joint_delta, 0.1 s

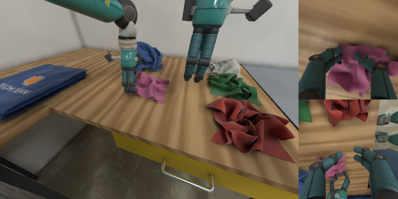R joints 87 36 -68 91 -95 92 81, 459 -37 140, -1 0 -100, -99 15 1, 27, tips 0 -23 145, 12 21 147, -12 21 146. L joints 85 41 -87 68 -87 72 51, 548 166 18, -3 0 -100, 99 12 -3, 29, tips 0 24 146, 12 -23 147, -12 -23 147. Torso joints 481. Base. Head 12 38. Camera 192 18 248, 77 16 -62, 21 -98 0

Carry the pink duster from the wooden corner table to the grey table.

R501500500500500500500501t500500500i500500500m500500500 L499500499500500500500501t500501500i500500500m500500500 B500500500
